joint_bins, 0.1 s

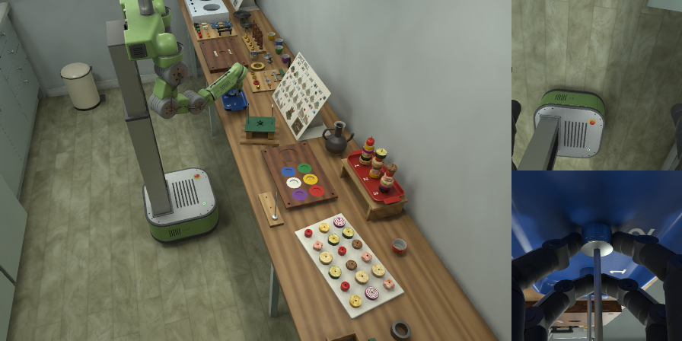R joints -28 -25 81 49 66 -108 -117, 420 128 884, -4 56 -83, -100 -6 0, 18, tips 19 -16 147, 18 18 147, -18 5 143, -18 -7 143. L joints 89 27 57 22 130 135 -133, 95 750 933, 0 0 -100, 100 10 0, 126, tips 18 74 147, 18 -74 147, -18 -74 147, -18 74 147. Torso joints 681. Base. Camera 4 -1731 2141, 20 67 -71, 96 -29 0

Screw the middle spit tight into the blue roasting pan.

116 111 130 144 94 153 166 6 128 128 128 128 128 128 128 128 128 128 128 128 128 128 128 128 128 128 128 255 128 128 128 128 128 128 128 128 128 128 128 128 128 128 128 128
